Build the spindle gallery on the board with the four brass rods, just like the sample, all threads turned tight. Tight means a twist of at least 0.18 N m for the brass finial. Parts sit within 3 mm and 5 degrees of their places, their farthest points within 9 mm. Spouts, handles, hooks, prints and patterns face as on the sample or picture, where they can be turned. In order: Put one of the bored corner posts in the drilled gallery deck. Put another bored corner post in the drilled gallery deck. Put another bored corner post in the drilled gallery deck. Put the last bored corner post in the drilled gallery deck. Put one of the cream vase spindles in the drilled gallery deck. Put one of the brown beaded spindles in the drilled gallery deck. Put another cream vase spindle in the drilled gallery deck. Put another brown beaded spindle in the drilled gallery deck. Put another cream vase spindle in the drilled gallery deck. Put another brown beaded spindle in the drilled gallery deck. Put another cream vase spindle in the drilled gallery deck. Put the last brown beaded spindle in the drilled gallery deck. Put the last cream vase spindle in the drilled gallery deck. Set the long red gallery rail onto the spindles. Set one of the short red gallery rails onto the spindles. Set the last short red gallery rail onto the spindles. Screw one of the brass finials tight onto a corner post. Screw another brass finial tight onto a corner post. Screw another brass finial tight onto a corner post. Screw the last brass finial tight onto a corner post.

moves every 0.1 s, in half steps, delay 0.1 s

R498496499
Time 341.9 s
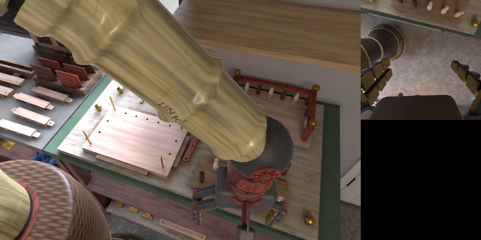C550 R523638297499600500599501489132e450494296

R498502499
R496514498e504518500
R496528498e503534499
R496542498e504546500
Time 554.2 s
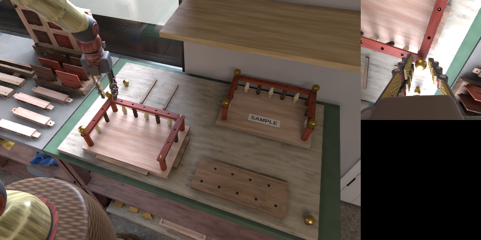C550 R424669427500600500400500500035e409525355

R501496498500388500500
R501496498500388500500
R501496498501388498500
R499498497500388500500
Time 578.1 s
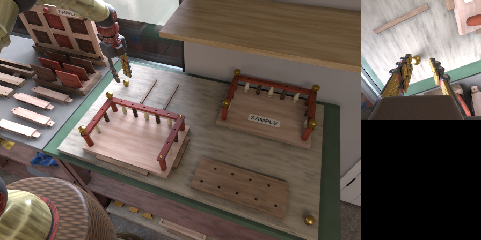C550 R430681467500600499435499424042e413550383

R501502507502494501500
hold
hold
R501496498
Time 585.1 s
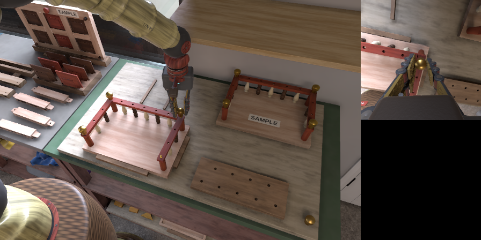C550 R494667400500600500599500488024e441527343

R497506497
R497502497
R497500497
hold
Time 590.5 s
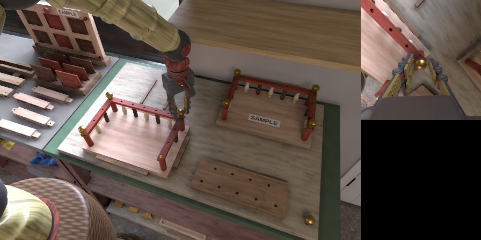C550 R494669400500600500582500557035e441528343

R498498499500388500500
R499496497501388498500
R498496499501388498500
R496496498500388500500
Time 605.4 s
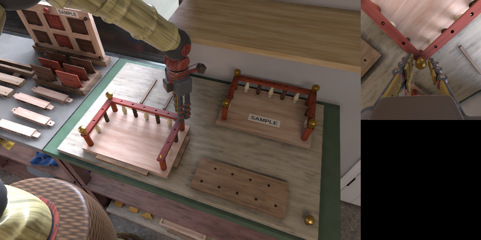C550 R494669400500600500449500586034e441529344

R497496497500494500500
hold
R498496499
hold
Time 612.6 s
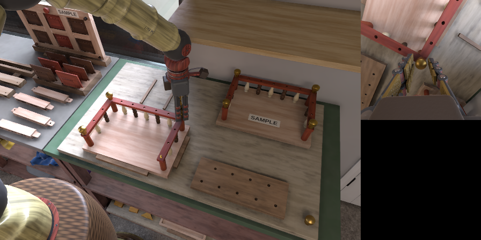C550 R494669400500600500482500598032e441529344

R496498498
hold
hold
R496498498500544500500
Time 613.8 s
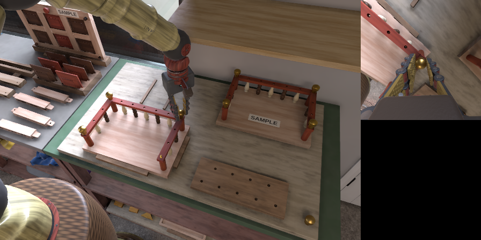C550 R494669400500600500595500531024e441528344

R496496498502608501500
R496496498502608501500
R496496498502608501500
R496496498502608501500
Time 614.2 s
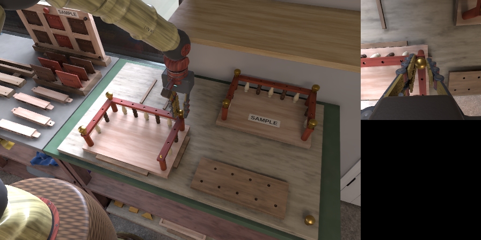C550 R494669400500600500588500453024e441528344

R496496498502608501500
R496496498502608501500
R496496498502608501500
R496496498502610501500
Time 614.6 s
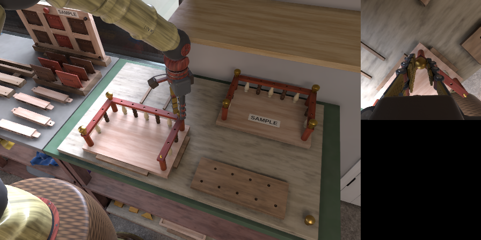C550 R494669400500600499527499404024e441528344

R498496499502610501500
R498496499502608501500
R498496499502608501500
R498496499503608499500
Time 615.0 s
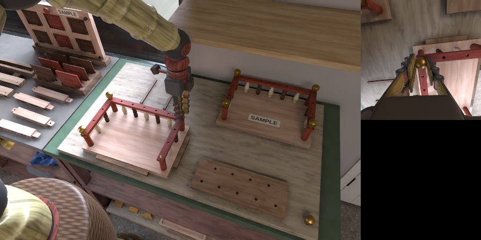C550 R494669400500600499457499410024e441529344

R498496499503608499500
R498496499503608499500
R498496499503602499500
R496496498501566498500
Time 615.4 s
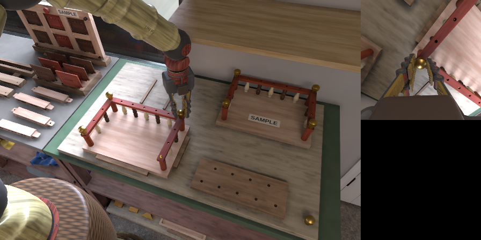C550 R494669400500600499403499476024e441529344

R496496498501526498500
hold
hold
R499496497500506500518
hold
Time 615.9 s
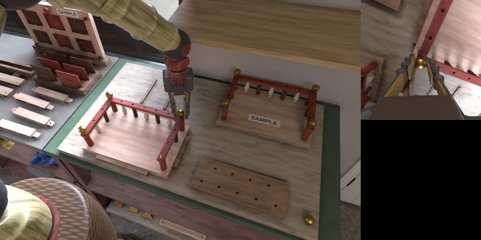C550 R494669400500600500400500494024e441529344

hold
hold
hold
R496496498
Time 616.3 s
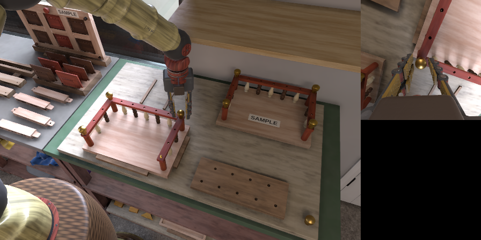C550 R494669400500600499400500496040e441529344

hold
hold
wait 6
R499486493500498500500
R500468485500494500500
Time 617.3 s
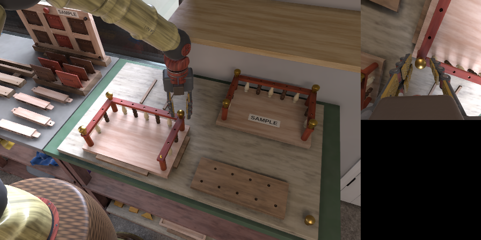C550 R494669400500600499400500496042e441529344

R508460469501488503500
R523464445500478504500
R541480432499468502500
R556494432500462500500
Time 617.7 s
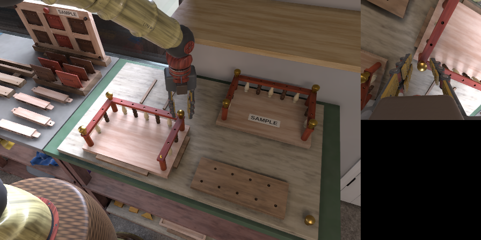C550 R496663393498600500401498487042e440525338

R561508436498462499500
R564512438498462499500
R566512440498460499500
R566512439499460497500
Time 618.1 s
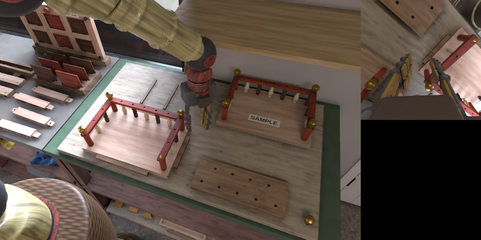C550 R510664380498600499409497460042e447526333

R566512439499462497500
R566512439501462498500
R564514440501460498500
R566514440499460497500
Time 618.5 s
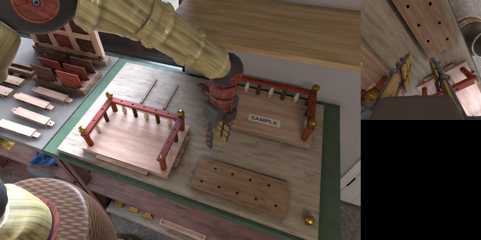C550 R524667367498600499424498435042e456530329

R566512440499462497500
R566512440501462498500
R564512440501462498500
R564512440499462497500
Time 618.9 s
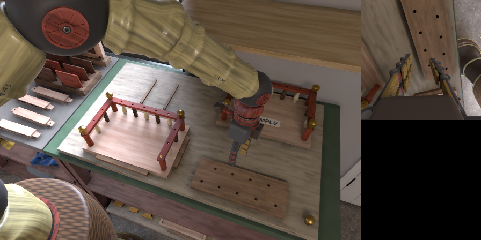C550 R539671354499600499446498416042e465535324

R566512440499460497500
R566514440501460498500
R564514438501462498500
R566512439501462498500
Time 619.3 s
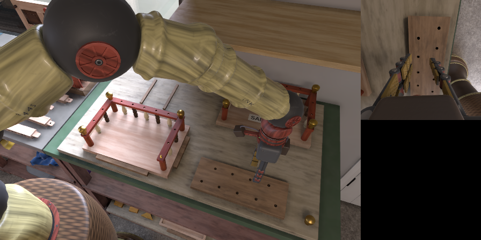C550 R554675341499600499473499404042e474541318

R566510440499462497500
R564512440499462497500
R566512440501460498500
R566514440501460498500
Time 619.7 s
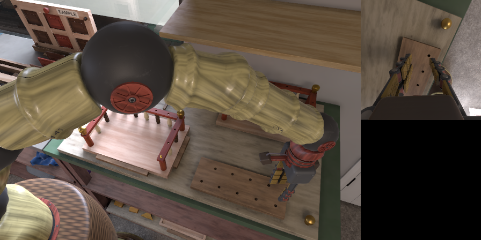C550 R569678328500600499502499400042e483550312

R563514442501464498500
R557512446499466497500
R546506456499472497500
R530504469501480498500
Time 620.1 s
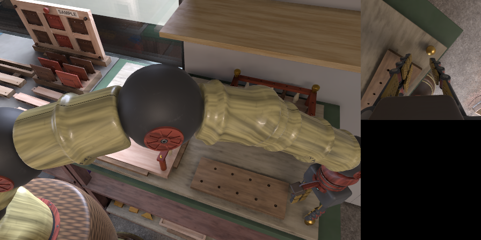C550 R581681317499600500526500403042e492560306

R516500483501488498500
hold
R499496497
hold
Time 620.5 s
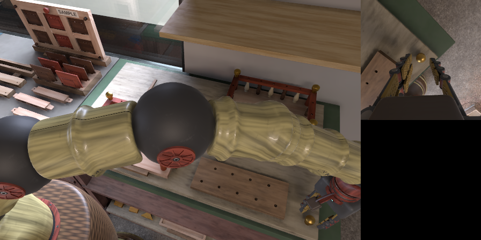C550 R587683312500600500539501408042e494564304

hold
R498508499
R498520499
R498534499
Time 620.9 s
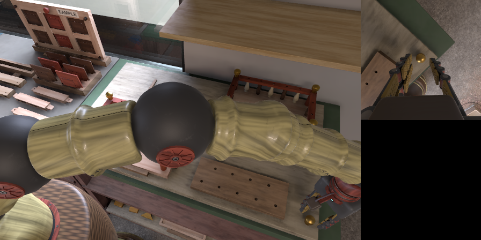C550 R588684312500600500539500408042e494565304

R498536499500500500472
R496528498
R496516498
R499504497
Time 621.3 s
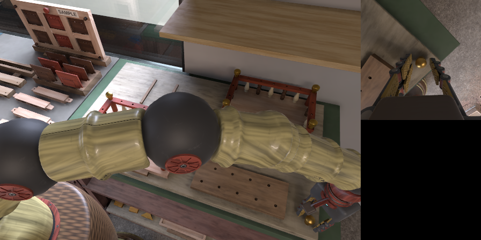C550 R588691312500600500539500408042e496569304

hold
hold
hold
hold
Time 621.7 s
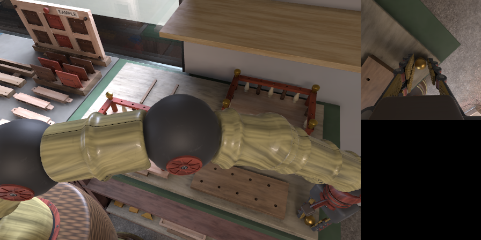C550 R588692312500600500539500408027e497570304

hold
R496494498
R496488500
R493470501500498500500
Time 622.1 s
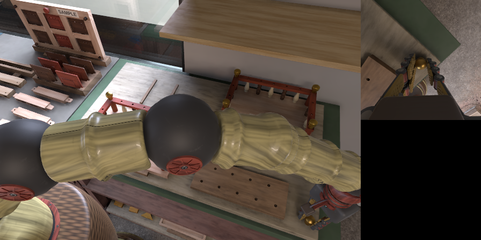C550 R588692312500600500539500408025e497570304

R485454505500494500500
R460450514500484500500
R434460525500474500500
R417468533500468500500
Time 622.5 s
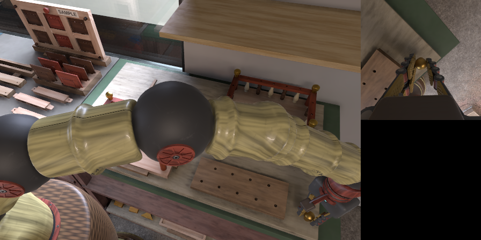C550 R584686314500600500544500410024e493562305

R409474538500464500500
R406476539499462502500
R405476537499462502500
R407476537501462503500
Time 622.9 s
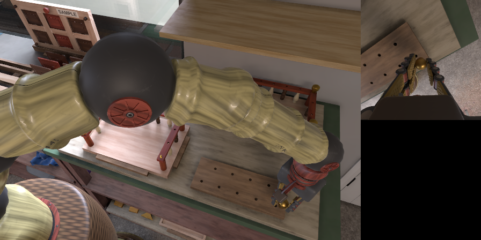C550 R565680322501600500566499425024e481547309

R407478537501462503500
R407476537499462502500
R404476538499462502500
R406476539501464503500
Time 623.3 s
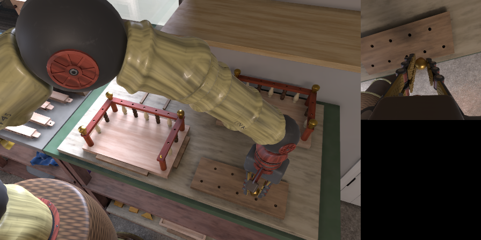C550 R545676330501600500585499447024e468536313

R407478537501464503500
R407476537501462503500
R406476539500462500500
R406476539500462500500
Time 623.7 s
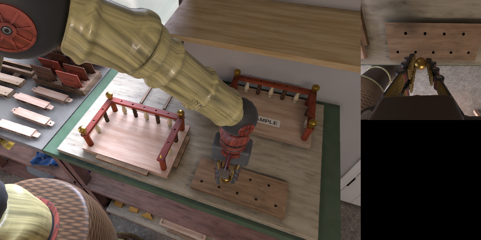C550 R525672339500600500596500472024e455527315

R407476537501462503500
R407478537501462503500
R407478537501464503500
R406476539499464502500
